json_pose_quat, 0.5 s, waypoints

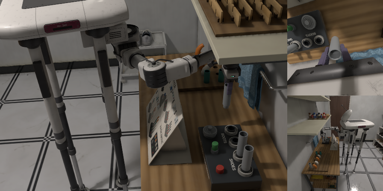R 648 -275 225, 0 0 -100, 20 98 0, 34. Base. Camera 47 -1393 1091, 15 80 -58, 97 -23 -7
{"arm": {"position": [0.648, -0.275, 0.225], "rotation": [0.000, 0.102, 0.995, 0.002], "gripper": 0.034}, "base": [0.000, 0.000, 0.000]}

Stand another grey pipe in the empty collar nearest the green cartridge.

{"arm": {"position": [0.617, -0.434, 0.213], "rotation": [0.000, 0.103, 0.995, -0.001], "gripper": 0.024}}
